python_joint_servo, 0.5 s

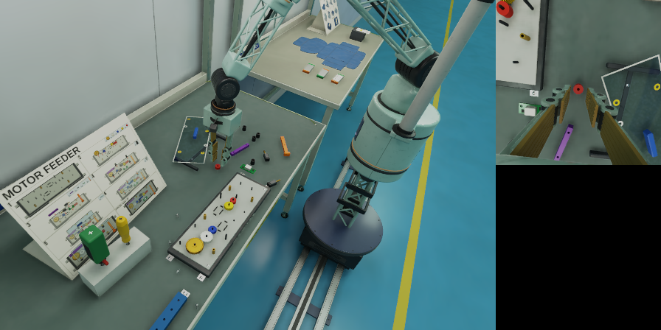R joints -46 54 99 0 27 -44, 582 580 852, 0 0 -100, 100 0 0, 35. Torso joints 219. Base. Camera 113 1393 1705, 28 -68 -68, -86 -49 13
arm.servo_j([-0.810, 0.944, 1.736, 0.004, 0.465, -0.769])
arm.gripper.move(0.035)
torso.move(0.219)
base.move(0.000, 0.000, 0.000)

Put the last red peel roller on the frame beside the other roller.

arm.servo_j([-0.812, 0.959, 1.737, -0.007, 0.447, -0.755])
